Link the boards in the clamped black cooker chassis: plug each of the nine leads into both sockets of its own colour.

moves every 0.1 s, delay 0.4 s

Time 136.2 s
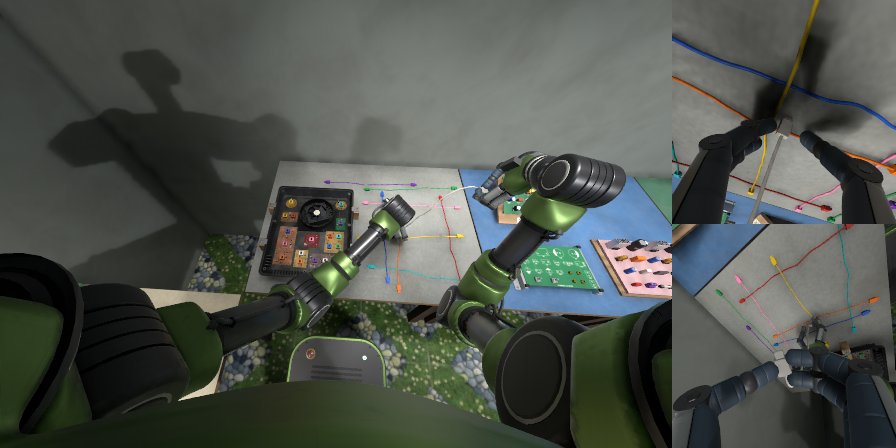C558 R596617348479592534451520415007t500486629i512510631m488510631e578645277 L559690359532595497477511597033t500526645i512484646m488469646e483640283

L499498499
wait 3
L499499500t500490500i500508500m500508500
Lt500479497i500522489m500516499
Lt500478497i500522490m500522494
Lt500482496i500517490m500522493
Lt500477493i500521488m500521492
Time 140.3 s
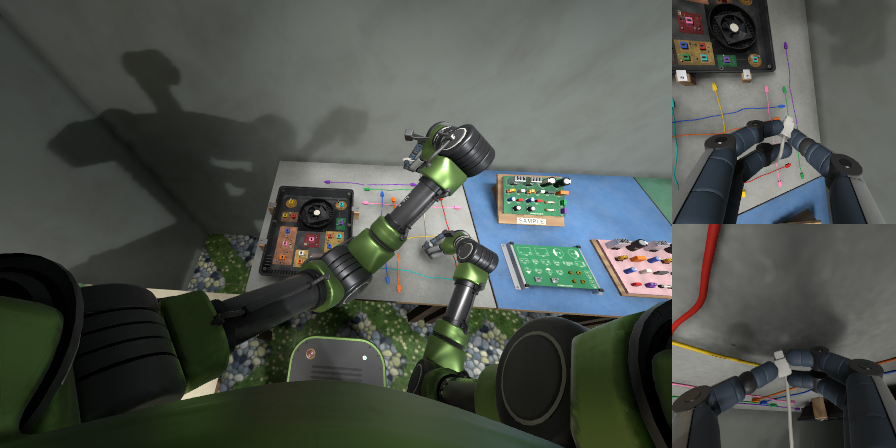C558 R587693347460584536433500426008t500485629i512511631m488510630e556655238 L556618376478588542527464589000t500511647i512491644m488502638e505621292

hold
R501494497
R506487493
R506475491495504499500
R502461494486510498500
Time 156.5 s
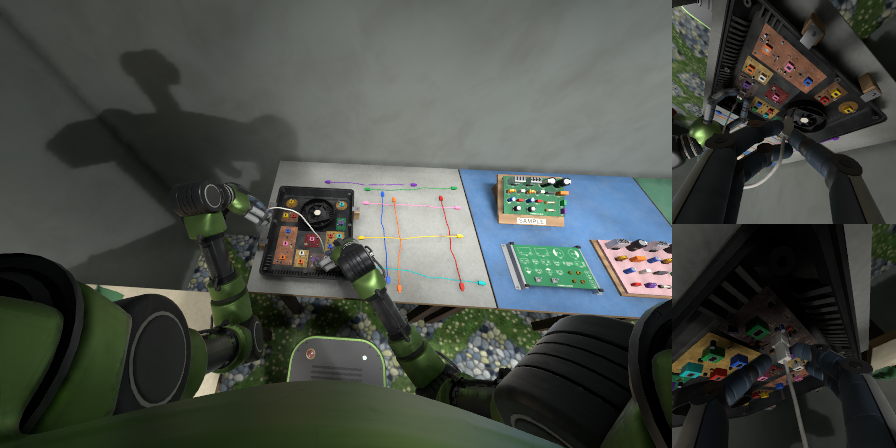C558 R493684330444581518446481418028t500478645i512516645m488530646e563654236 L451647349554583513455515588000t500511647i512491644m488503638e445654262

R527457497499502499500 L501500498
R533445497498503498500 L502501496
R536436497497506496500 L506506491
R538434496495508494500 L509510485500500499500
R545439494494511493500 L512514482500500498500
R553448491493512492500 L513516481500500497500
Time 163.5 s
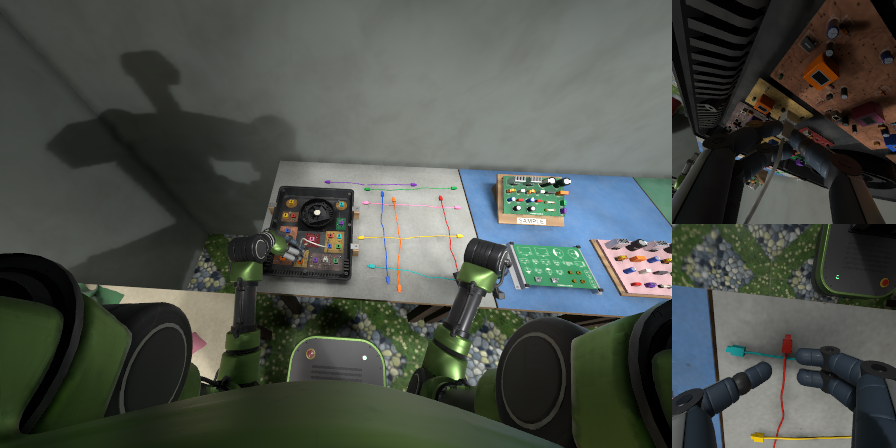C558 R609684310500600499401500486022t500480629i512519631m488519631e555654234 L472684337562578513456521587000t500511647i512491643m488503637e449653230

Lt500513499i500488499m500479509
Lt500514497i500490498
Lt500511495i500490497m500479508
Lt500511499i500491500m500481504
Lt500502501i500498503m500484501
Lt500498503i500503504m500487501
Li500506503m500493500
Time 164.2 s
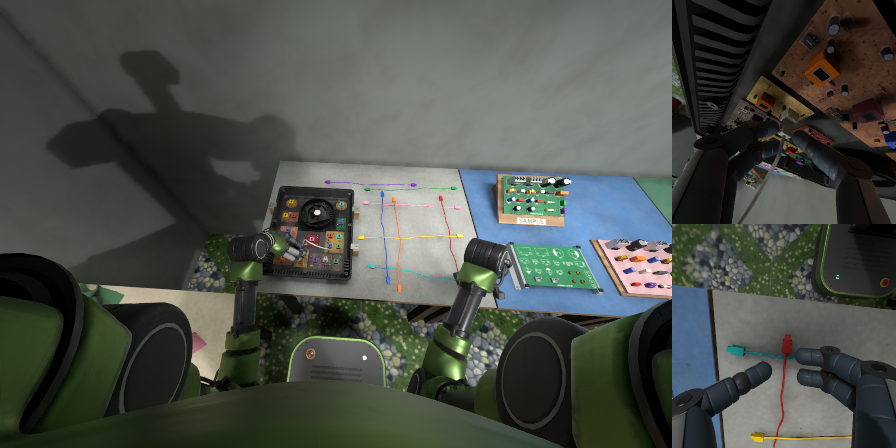C558 R609684310500600499401500486022t500480629i512519631m488519631e555654234 L472684337562578513456521587017t500521645i512484641m488488644e449653230

Lt500496501i500504503
hold
Li500500502
hold
hold
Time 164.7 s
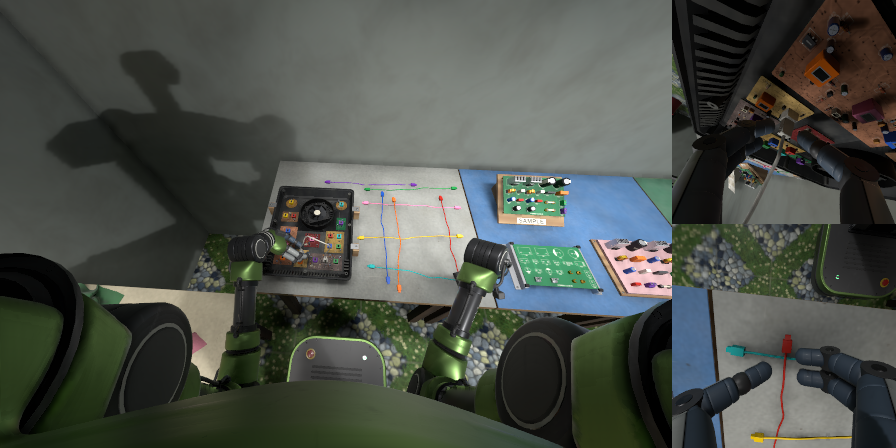C558 R609684310500600499401500486022t500480629i512519631m488519631e555654234 L472684337562578513456521587029t500523646i512483644m488470647e449653230

hold
hold
L499500499
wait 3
R499503499 L490487500
R499507499501501500500 L480472502
R498513498501504500500 L469451505
R498517498501508500500 L465437508
R497519498500511500500 L468425511
R497519499500512500500 L476420513
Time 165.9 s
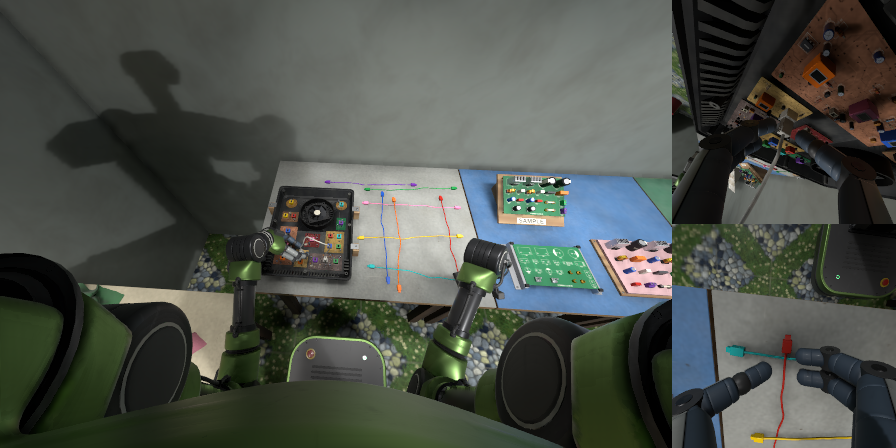C558 R609685310500600499401500486022t500480629i512519631m488519631e555654234 L470682337562578513456521587028t500521646i512483647m488469647e449653230

R498518499500510500500 L486423513
R499516499501508500500 L493430512
R499513499501505500500 L498444509
R499509499 L500458507
R500505499500501500500 L500475504
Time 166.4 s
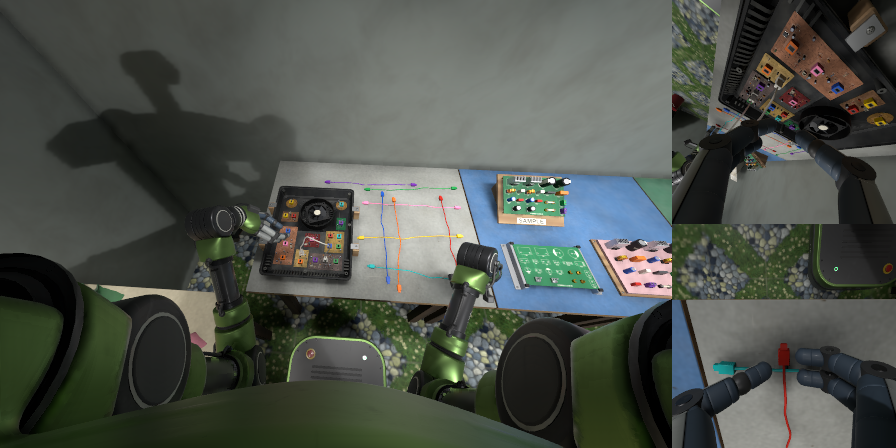C558 R608692309500600500400500499022t500480629i512519631m488519631e554654233 L458654342562578513456521587028t500521646i512483647m488469647e449655246

R500502499
hold
Rt500499501
hold
hold
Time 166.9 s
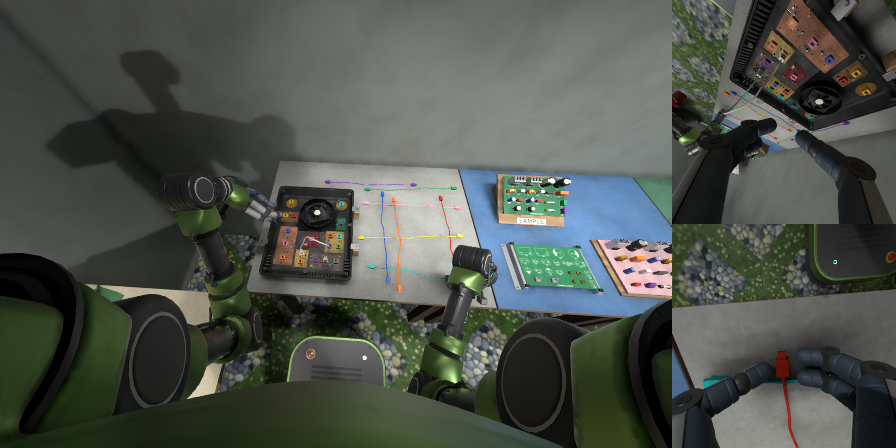C558 R608697309500600501400500505022t500480629i512519631m488519631e554654232 L457634345562578513456521587028t500521646i512483647m488469647e444653267

Rt500504501i500495500m500495500
hold
Ri500495500m500495500
Rt500505501i500494500m500495500
Ri500495500m500495500 L500499499
Rt500505500i500494500m500495500
Rt500499500i500499500m500495500
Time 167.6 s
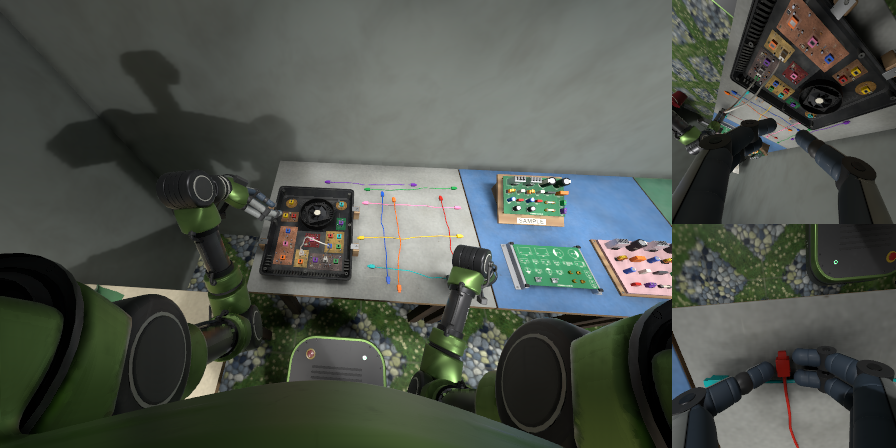C558 R608696310501600501400501505016t500482629i512516631m488516631e554654233 L457634346562578513456521587028t500521646i512483647m488469647e443652269

Rt500503498i500498498m500499498
Rt500505497i500496497m500497497
Rt500508496i500495497m500496497
R500495502 L506499500
R500483510500499500500 L515498503
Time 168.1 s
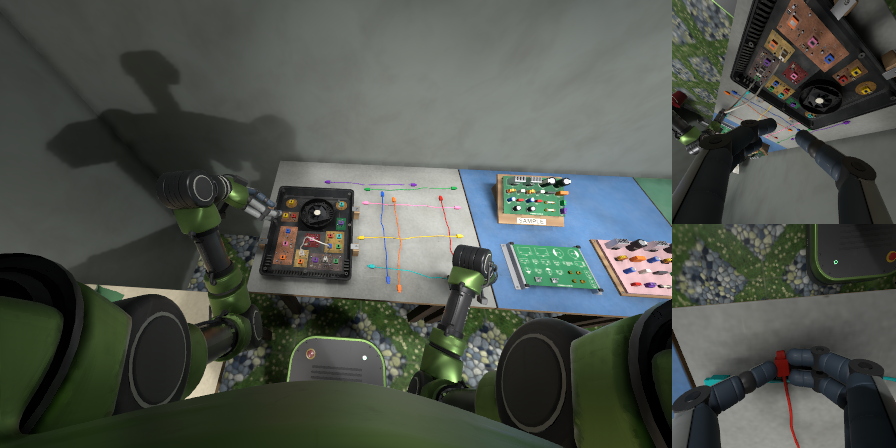C558 R609696310501600501400501505009t500485630i512511632m488511631e554654233 L457634346562578513456521587028t500521646i512483647m488469647e443652269

R502465520501496498500 L529497507
R502449529502491496500 L542497512500501501500
R503438534503486493500t500505498m500495497 L551496514500503503500
R502433535504482490500 L555496516500504504500
R502430534505479489500 L556495516500505505500
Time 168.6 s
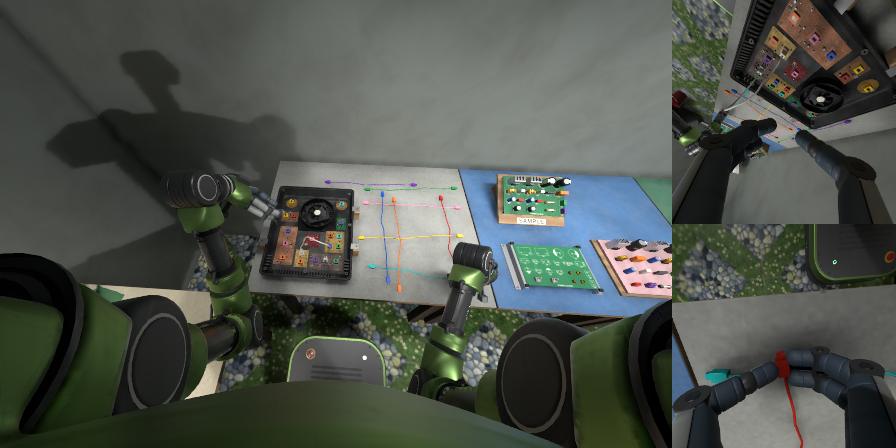C558 R608695311500600500400500505008t500487628i512511631m488511631e555654234 L459634346562578513456521587028t500521646i512483647m488469647e444652269

R501428530506477488500 L556495516500506505500
R501426527506475487500 L557495515500507506500
R501426523506475486500 L557496515500507507500
R501425521506475486500 L557498514499508507500
R501425520506477487500 L557502513499508507500
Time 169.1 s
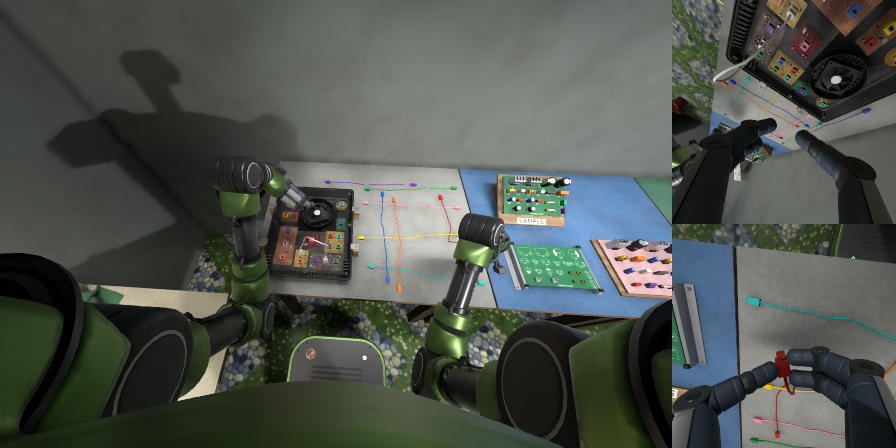C558 R609670324510599506402511485008t500486628i512511631m488511630e560655245 L479633352559580510459519589028t500521646i512484647m488469647e450650276

R500424519505480489500 L556508512499508507500
R498424519504483491500 L554514510500508507500
R494424519503488494500 L552522507500508507500
R488425519502493496500 L548529504500508507500
R474433518 L544535501500508507500
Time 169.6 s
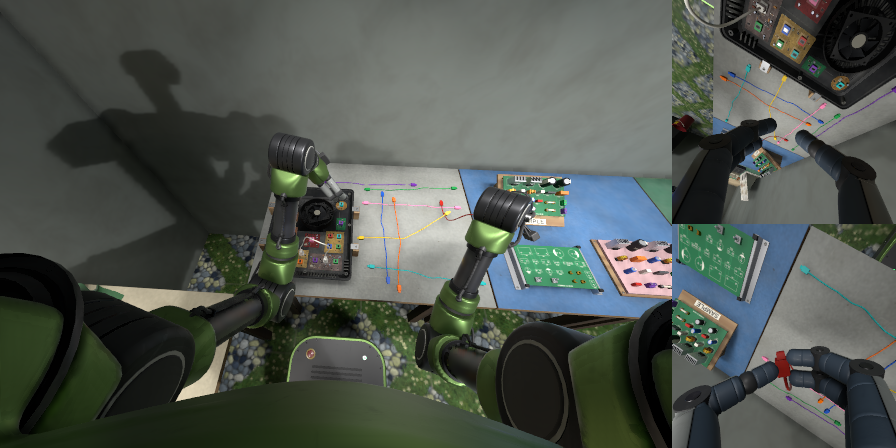C558 R610635336525594522419533451008t500486628i512511631m488511630e564653258 L505632359550587502468517593028t500521646i512484647m488469647e461645287

R456447516 L541539499500507506500
R439466513 L538542497500506505500
R428484509 L536543496500506505500
R426498506 L534542496500505504500
R431505504 L532538497
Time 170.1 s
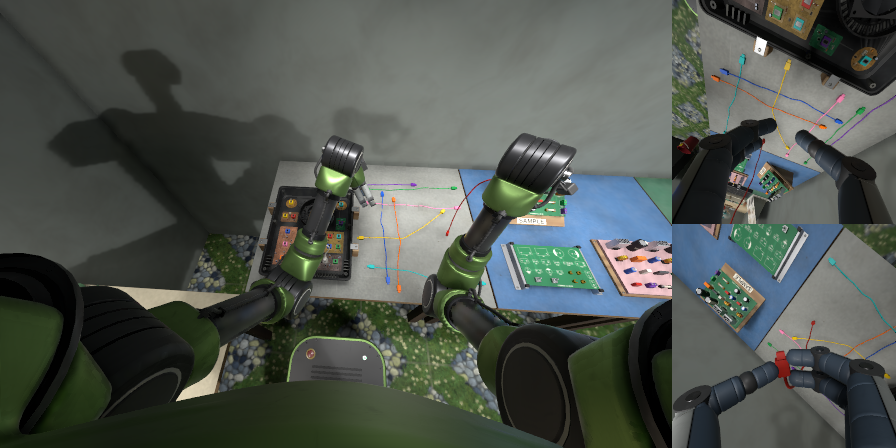C558 R607607344529591529430541442008t500486628i512511631m488511630e569643285 L524642362541591496477515596028t500521646i512483647m488469647e471642289

R442507503 L527532497
R456507502 L521525497
R471505501t500503499i500496498m500496498 L513517498
R484502500
R493500499
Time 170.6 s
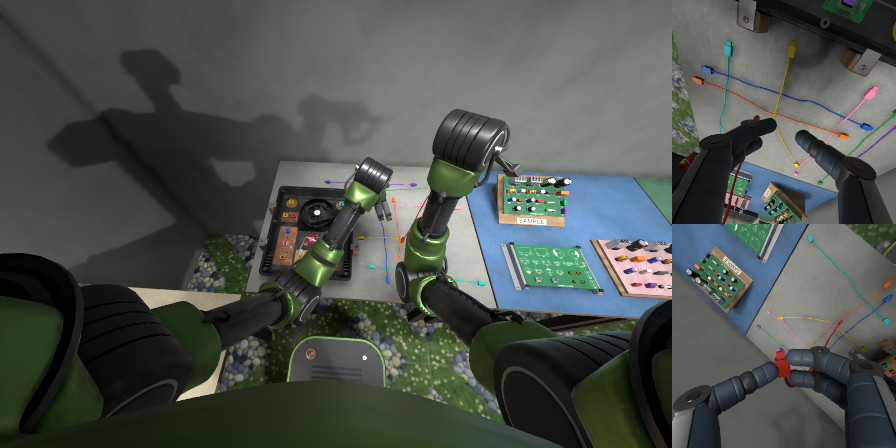C558 R577600349529591529430541442008t500486628i512511631m488511630e553638294 L541661361533594492484514598028t500521646i512484647m488469647e477641286

hold
hold
hold
hold
hold
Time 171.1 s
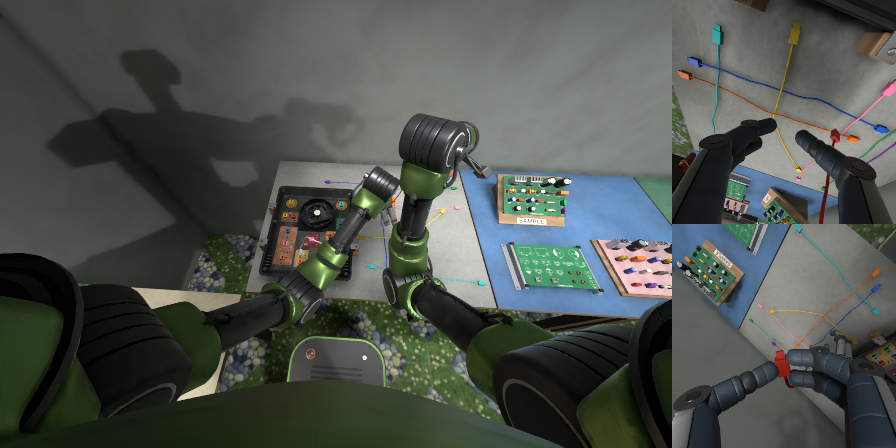C558 R567602349529591529430541442008t500486629i512511631m488511631e545639292 L546667361534594492484514598028t500521646i512483647m488469647e479641285

R499499499
hold
hold
hold
hold
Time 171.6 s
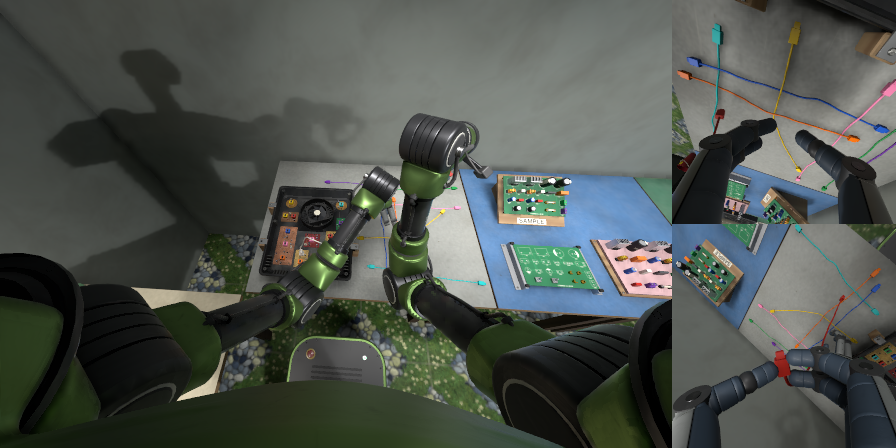C558 R567602349529591529430541442008t500486629i512511631m488511631e545639292 L546667361534594492484514598028t500521646i512483647m488469647e479641285

hold
hold
hold
hold
hold
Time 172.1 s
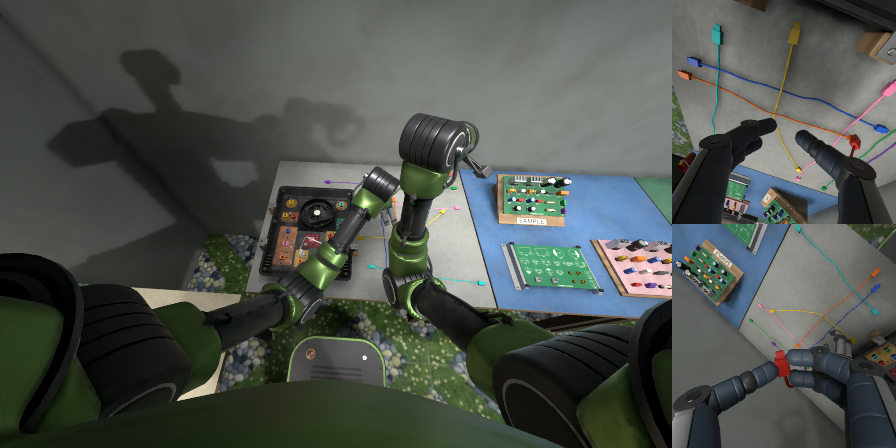C558 R567602349529591529430541442008t500486629i512511631m488511631e545638292 L546667361534594492484514598028t500521646i512483647m488469647e479641285

hold
hold
hold
hold
hold
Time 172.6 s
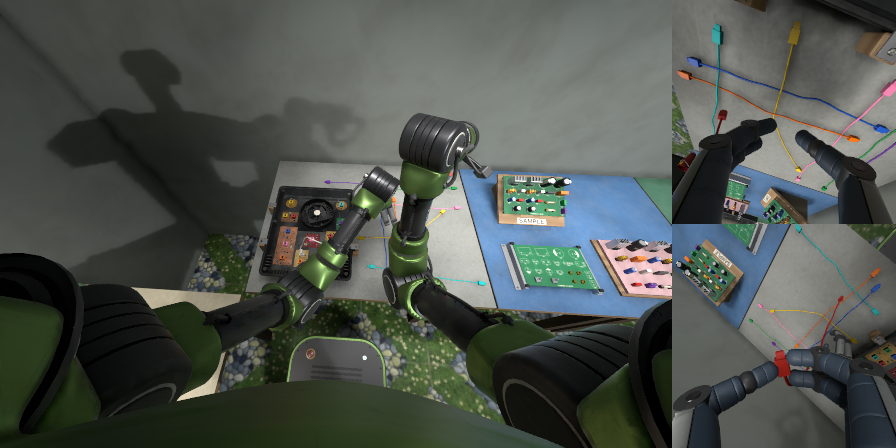C558 R567602349529591529430541442008t500486629i512511631m488511631e545638292 L546667361534594492484514598028t500521646i512483647m488469647e479641285

hold
hold
hold
hold
hold
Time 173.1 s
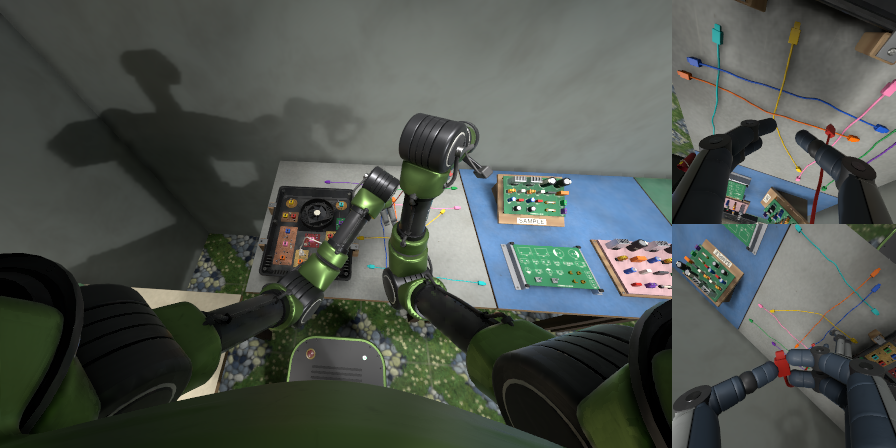C558 R567602349529591529430541442008t500486629i512511631m488511631e545638292 L546667361534594492484514598028t500521646i512483647m488469647e479641285

hold
hold
hold
hold
hold
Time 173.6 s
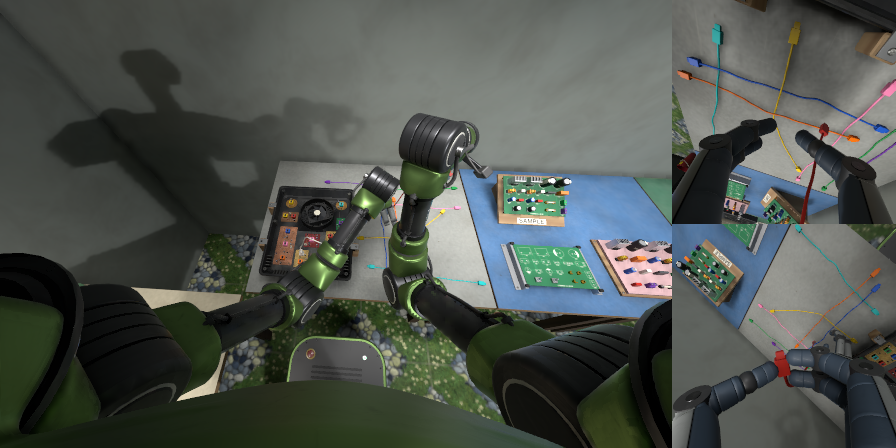C558 R567602349529591529430541442008t500486629i512511631m488511631e545638292 L546667361534594492484514598028t500521646i512483647m488469647e479641285

hold
hold
hold
hold
hold
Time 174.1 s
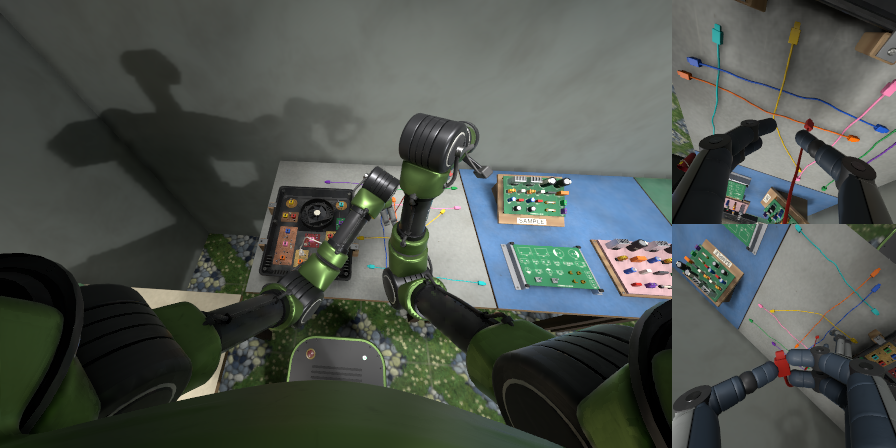C558 R567602349529591529430541442008t500486629i512511631m488511631e545638292 L546667361534594492484514598028t500521646i512483647m488469647e479641285

hold
hold
hold
hold
hold
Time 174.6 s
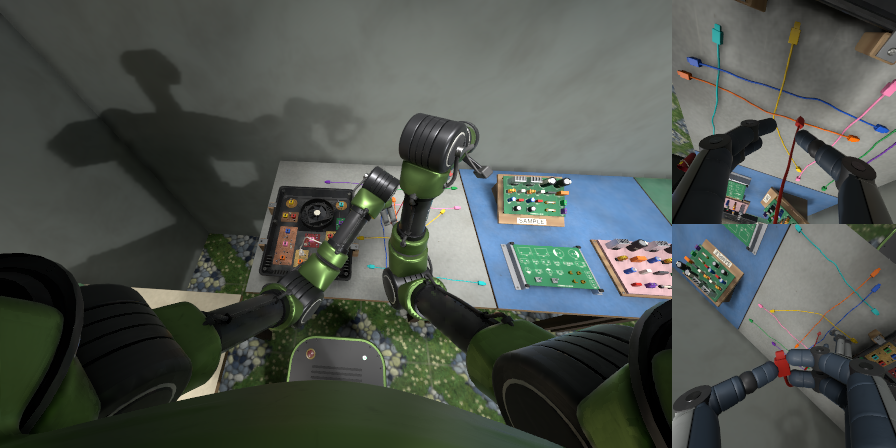C558 R567602349529591529430541442008t500486629i512511631m488511631e545638292 L546667361534594492484514598028t500521646i512483647m488469647e479641285

hold
hold
hold
hold
hold
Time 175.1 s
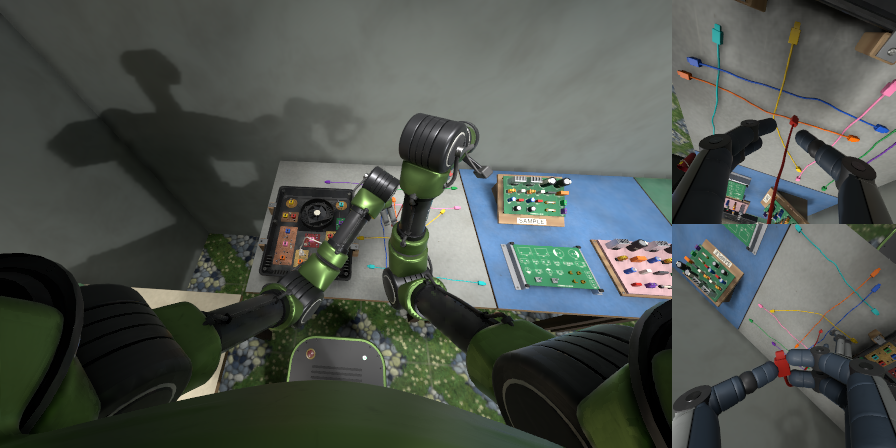C558 R567602349529591529430541442008t500486629i512511631m488511631e545638292 L546667361534594492484514598028t500521646i512483647m488469647e479641285

hold
R506508498500496503500 L502500498
R514516497501492507500 L504501498
R527525496501487511500t500503499i500497498m500496496 L507502497
R538528495501483514500 L510503497
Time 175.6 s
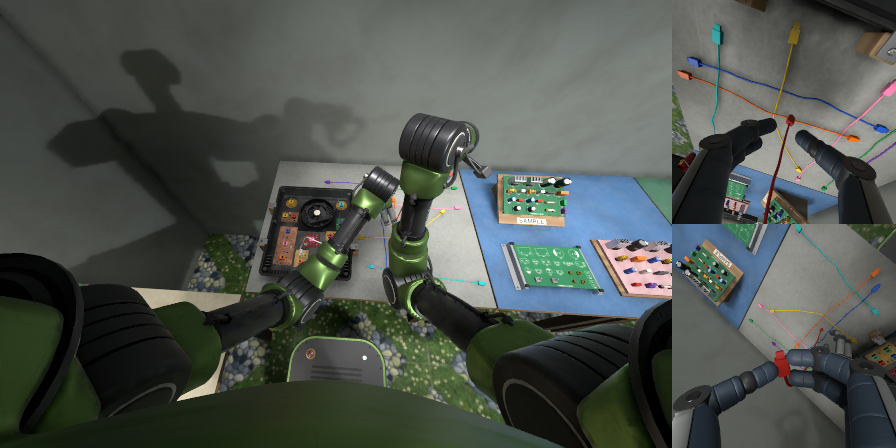C558 R567602349529591529430541442008t500486629i512511631m488511631e545638292 L546667361534594492484514598028t500521646i512483647m488469647e479641285

R545525495501481516500 L511504496
R546519495502479518500m500495497 L511504496
R543513496502480517500 L510504496
R539510496502481516500t500504498i500496498 L508503497
R533508496502485512500 L506502498
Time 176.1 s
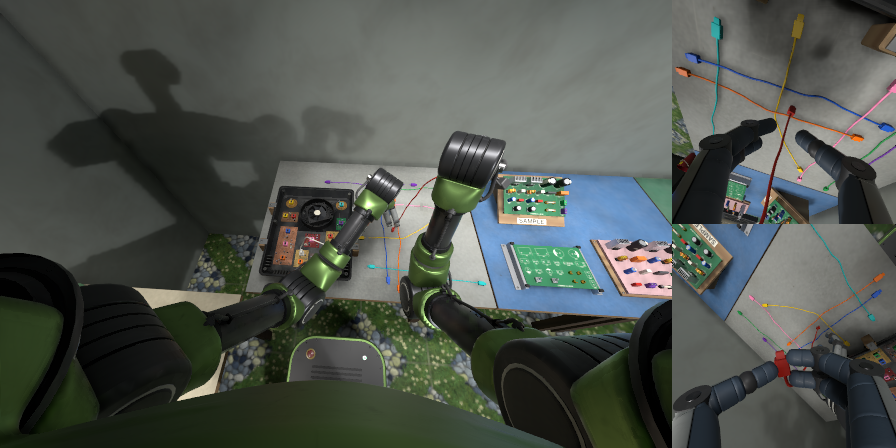C558 R574609349515593532434534433008t500486629i512511630m488512630e556643287 L548668360534594492484514598028t500521646i512483647m488469647e480641285

R525506496502490509500 L504501498
R515503497501494505500
hold
hold
hold
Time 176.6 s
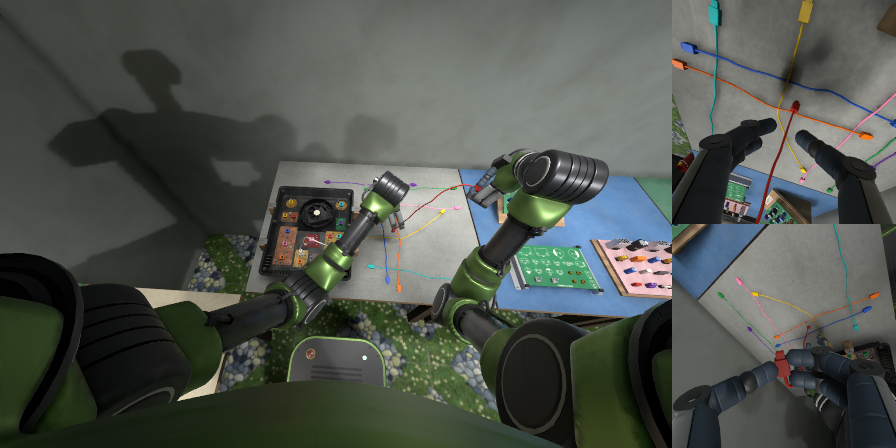C558 R593616348482593533449520417008t500486629i512511630m488512630e575645279 L552670359534594492484514598028t500521646i512483647m488469647e481640285

hold
hold
L501513501503498500500
L502528503506496500500
L505543504509494499500
L509548504510493499500
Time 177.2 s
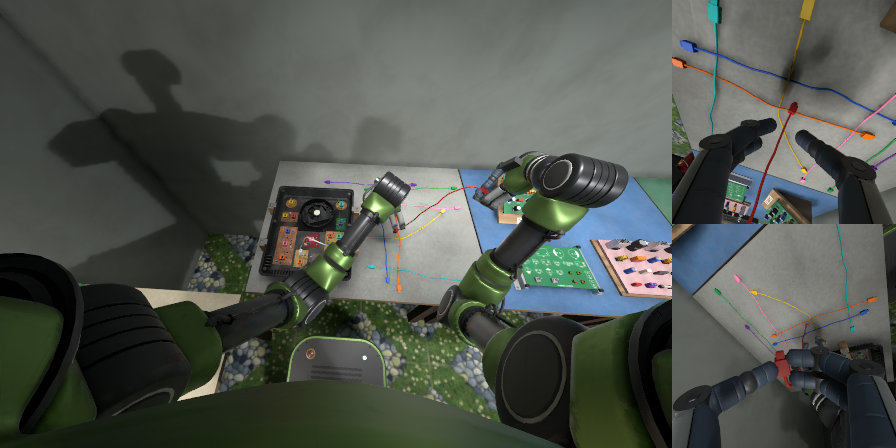C558 R596617347478592533451519415008t500486629i512511630m488512630e579645278 L553670359534594492484514598028t500521646i512483647m488469647e481640285

L513541502508494499500
L516528500
L512515499
hold
L502501499
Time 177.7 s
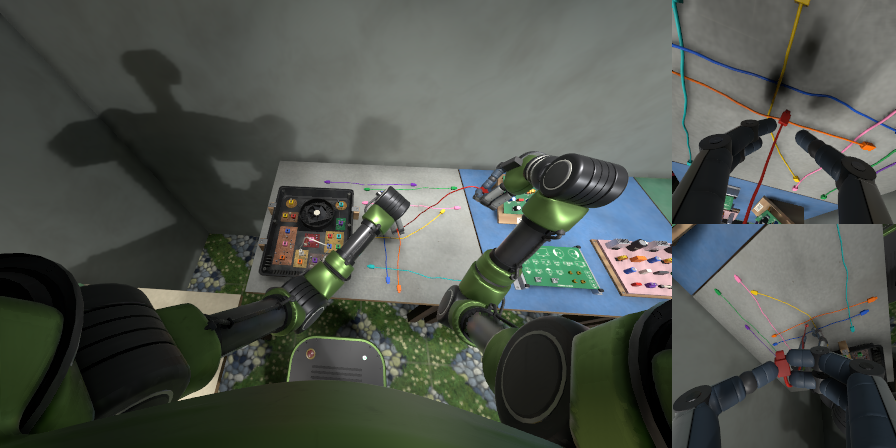C558 R596617348478592533451519415008t500486629i512511630m488512630e579645278 L554680361534594500479507597028t500521646i512484647m488469647e480642281

hold
hold
hold
L499499499t500481496i500519492m500514501
Li500522490m500522494
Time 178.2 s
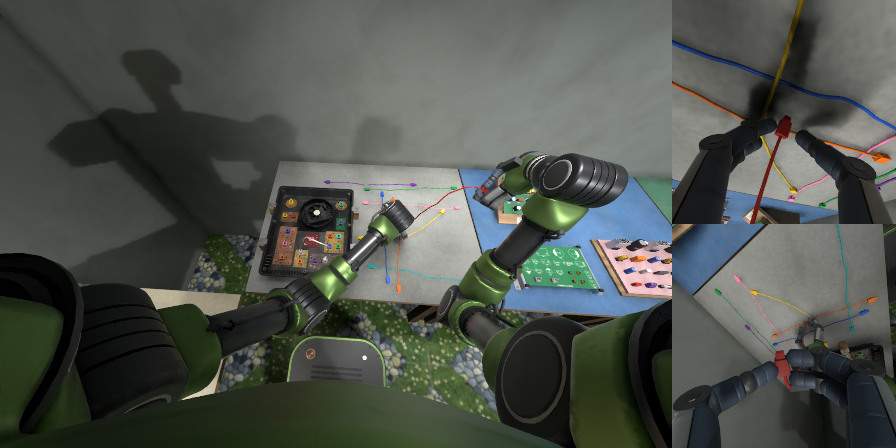C558 R596617348478592533451519415008t500486629i512511630m488512630e579645278 L559690361534594507475502597028t500521646i512484647m488469647e482642281

Li500522489m500523493
Lt500481494i500521488m500523491
Lt500477491m500518493
hold
hold
Li500523488
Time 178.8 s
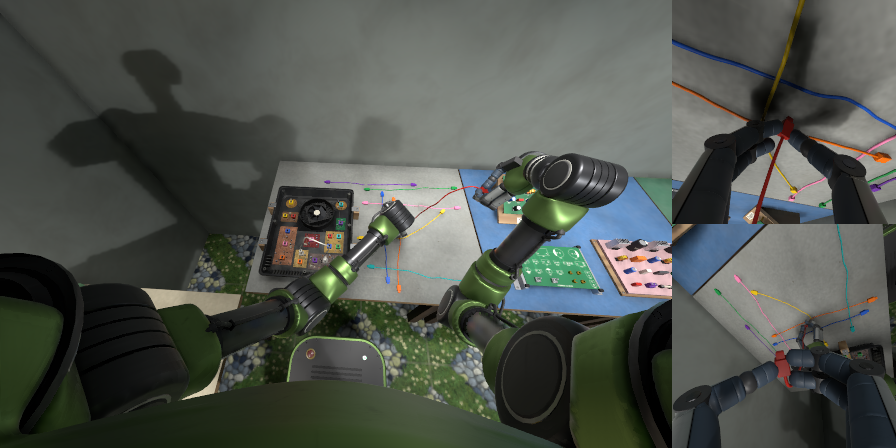C558 R596617348478592533451519415008t500486629i512511630m488512630e579645278 L559690361534594507475502597008t500512645i512490644m488483645e482642281

Lt500480491m500505498
Rt500505498m500496499
hold
hold
Rt500503498i500497498
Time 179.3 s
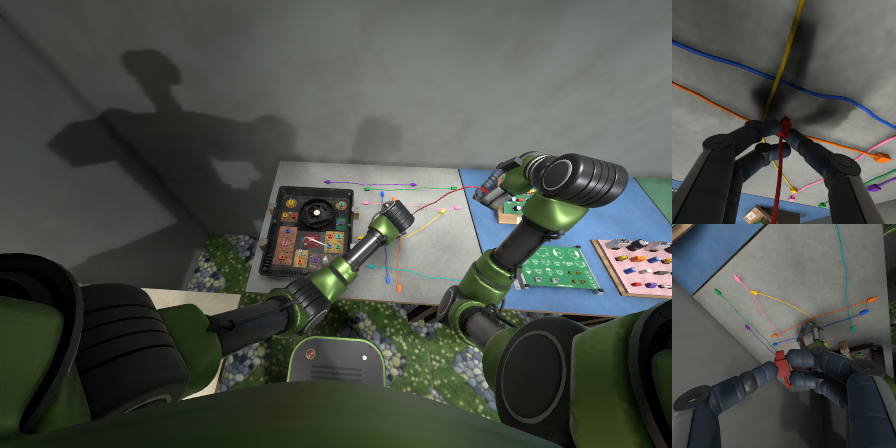C558 R596617348478592533451519415008t500486629i512511630m488512630e579645278 L559690361534594507475502597000t500510646i512489644m488501638e482642281

R499502499 L498497500
R498513496 L493487504
R498529492 L488474510501501502500
R497549487500501502500 L483455518505504508500
R496564485500503504500 L482440523509508515500
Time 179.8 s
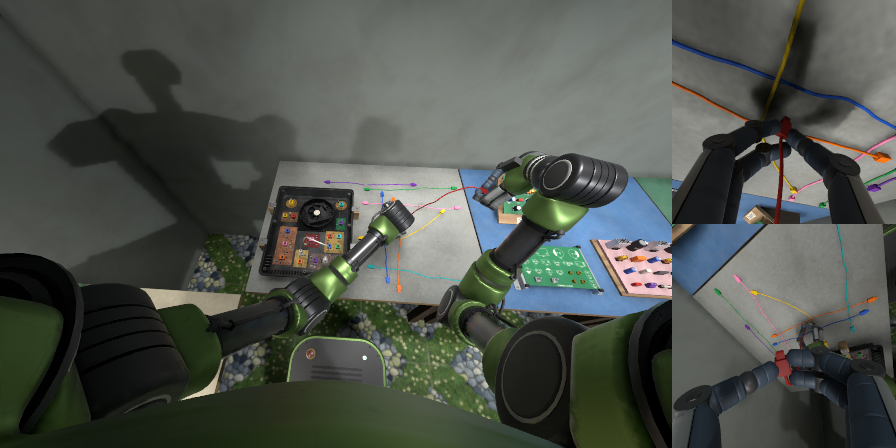C558 R596617348478592533451519415008t500486629i512511630m488512631e579645278 L559690361534594507475502597000t500510647i512489644m488501639e482642281

R495574486500505507500 L484431525514512522500
R493578490499506509500 L489427525517514527500
R490579496499508512500 L494426523518515530500
R487579502499509513500 L497425521519516531500
R485578507499509513500t500504498i500496498m500496497 L501424516519515531500
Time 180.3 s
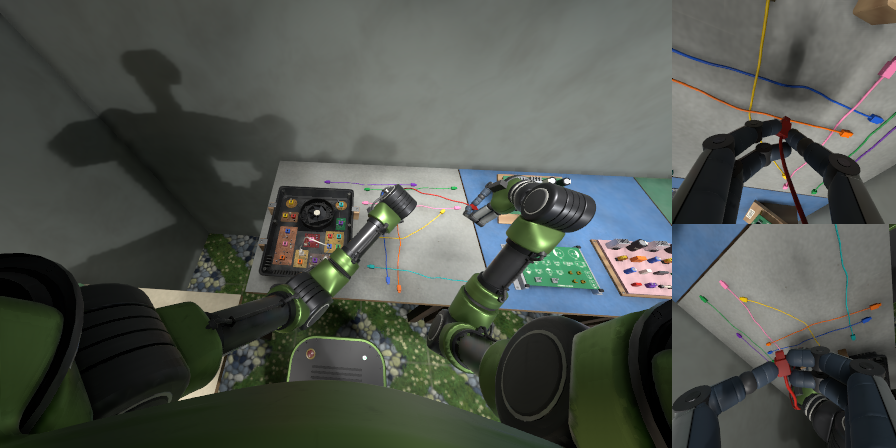C558 R595635344476591533449518416008t500486629i512511630m488511630e572651264 L554674368525596511481493598000t500510647i512489644m488501639e483640283

R484576510499508512500t500505498m500495497 L503424512518514529500
R485571509499506509500i500495498 L506428504514512523500
R488563507500505507500 L506436499510509517500
R492550504500503504500 L506449495506505510500
R496537502 L505462494
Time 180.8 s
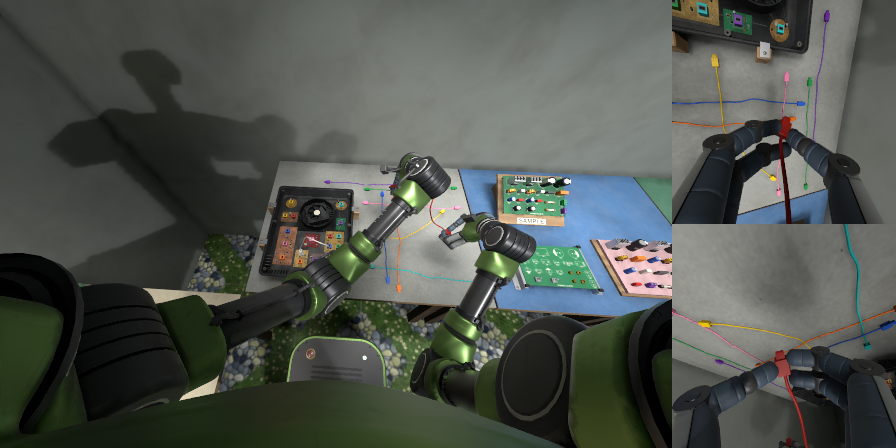C558 R590668344464586535438506422008t500486629i512511630m488511630e559655243 L551643378488593535512466593000t500510647i512489644m488501639e494631289

R498522500t500504498i500496498 L503478495
Rt500503499i500497499m500496498 L500489498
Ri500497498 L499496499
hold
hold
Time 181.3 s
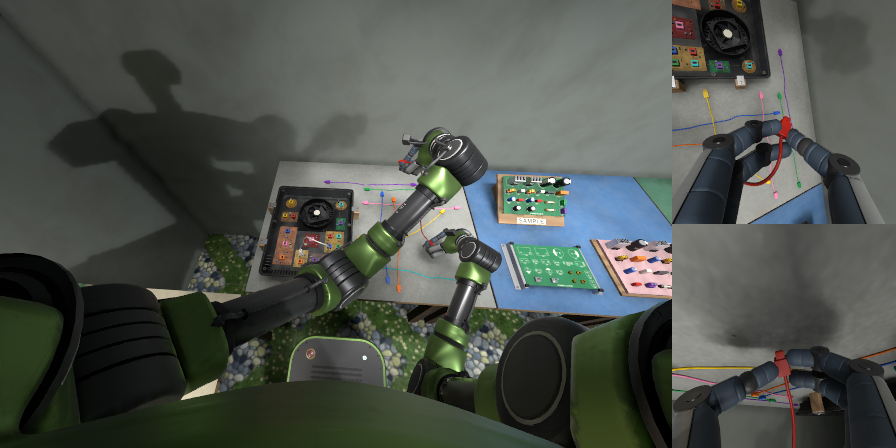C558 R587690347459583536434500425008t500486629i512511631m488511630e556655238 L554621378475584547528460587000t500510647i512489644m488501639e503624290

Rt500503499i500497498m500497498
Rt500501500i500499500m500499500
Rt500499500i500501500m500501500
Rt500498500i500502500m500502500
Rt500496500i500504500m500504500
